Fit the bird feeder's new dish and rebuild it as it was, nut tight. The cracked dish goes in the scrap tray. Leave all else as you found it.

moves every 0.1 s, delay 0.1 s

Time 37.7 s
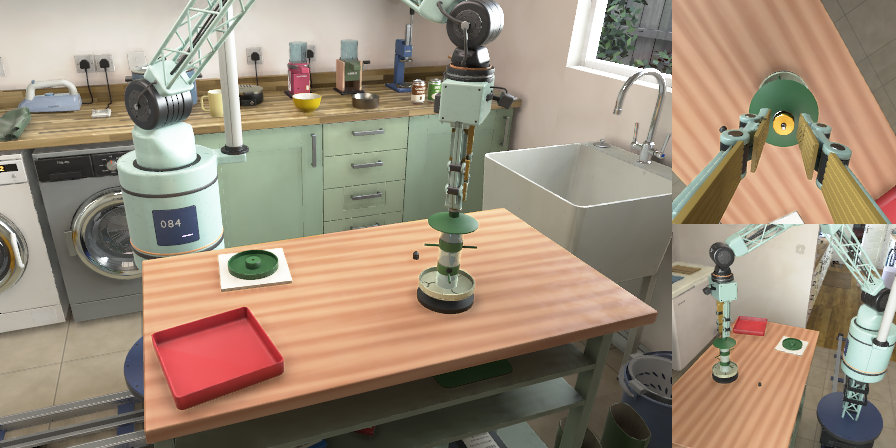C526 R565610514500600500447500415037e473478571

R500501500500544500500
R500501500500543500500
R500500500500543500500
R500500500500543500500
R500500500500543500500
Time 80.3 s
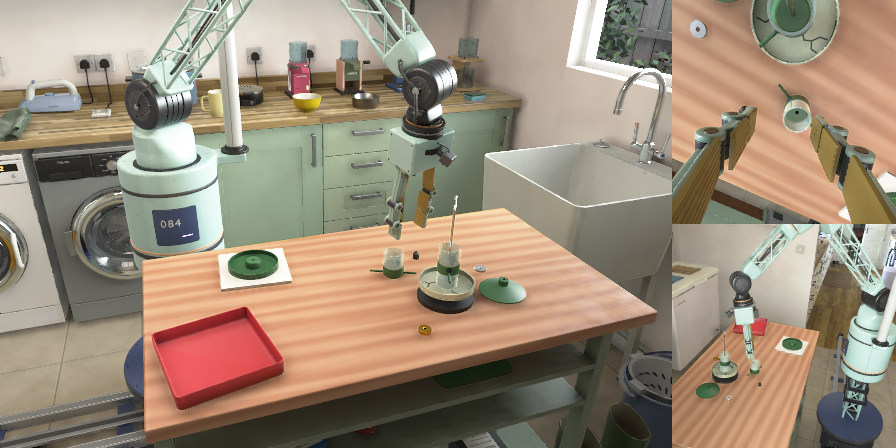C526 R547635536494598520418507443076e475482567

R543491468514516505500
R532493457513515504500
R521495448512515503500
R508497445512515502500
R501500447512515502500
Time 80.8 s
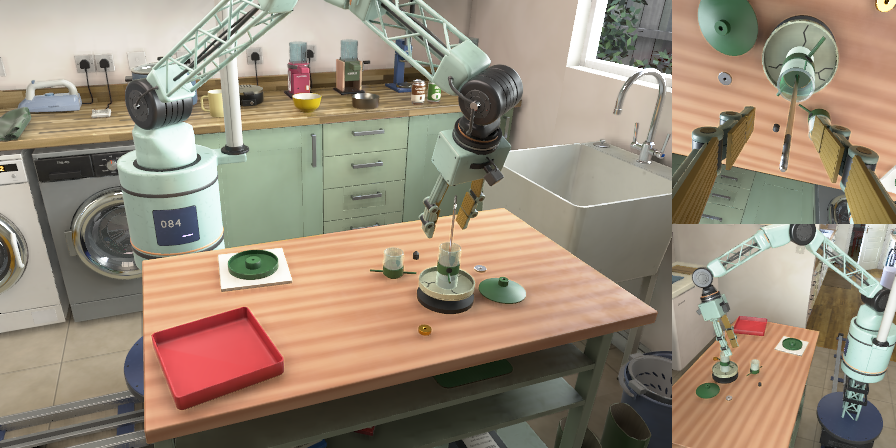C526 R564630516493591542405507468076e483510545

R497508458513515503500
R497516473513516504500
R500528493513516504500
R501535509512516504500
R502538521510514503500
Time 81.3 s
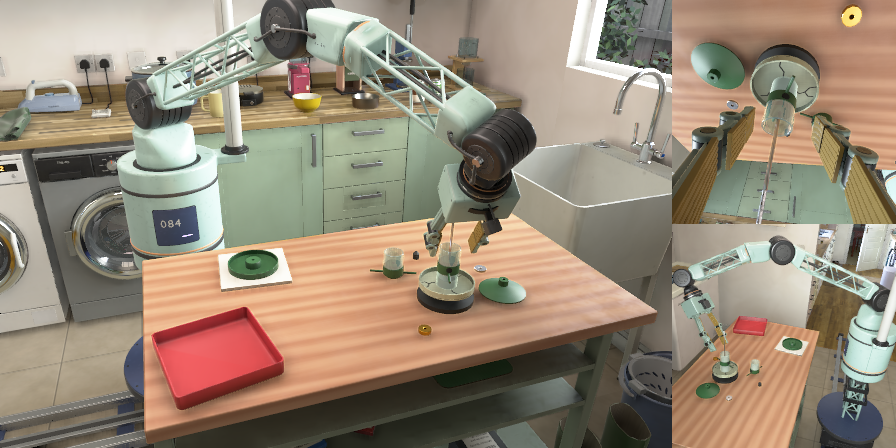C526 R564637503500579561400504495076e482533528

R502535524508511502500
R502525522505506501500
R502517514
R501507507500501500500
hold
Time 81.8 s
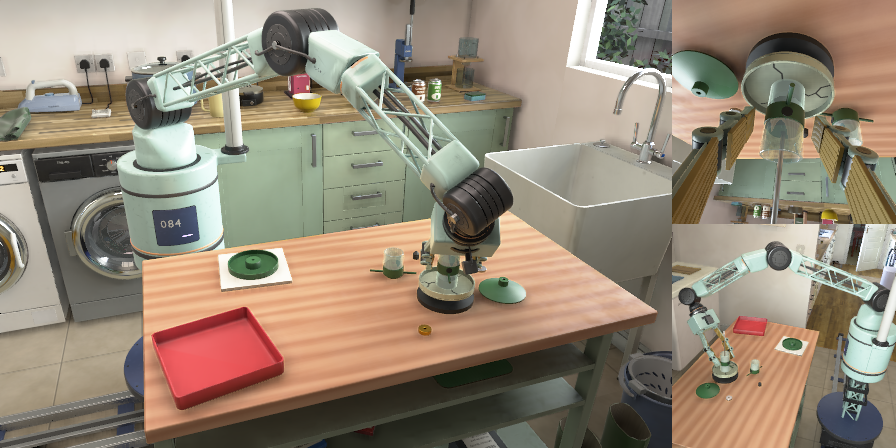C526 R564651512506573568400500508076e483535527

hold
R500500500500500500467
R500500500
hold
hold
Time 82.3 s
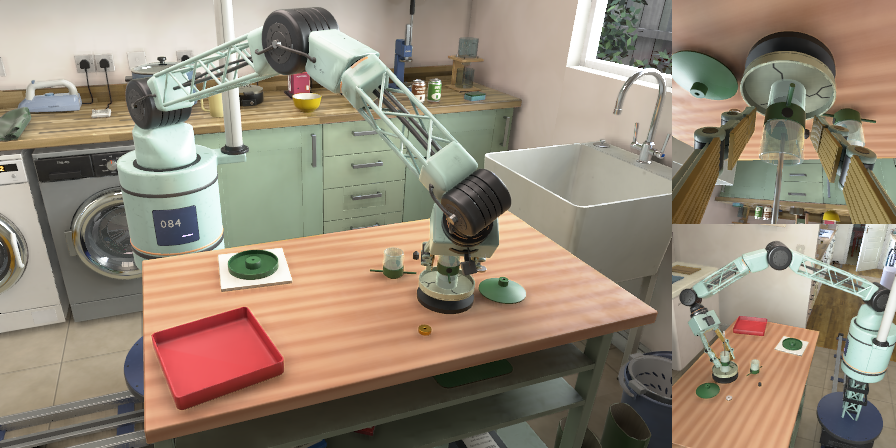C526 R564651512506573568400500509060e483535527

hold
hold
hold
hold
R500486500500500500490
R500470500
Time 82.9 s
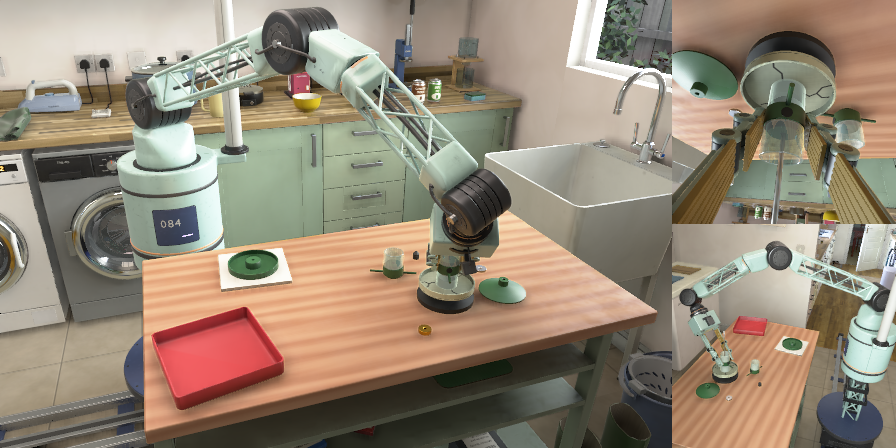C526 R564650513506573569400500509049e483534527

R499454500
R500449500
R500446500
R501446500
R500447500
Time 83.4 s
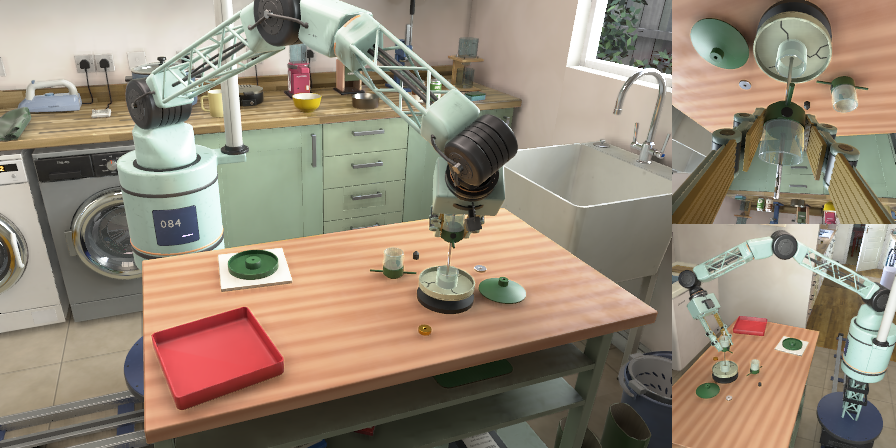C526 R564624512507574567400500510049e479520532

R500447500
R500447500
R498450499
R490462497
R480478493
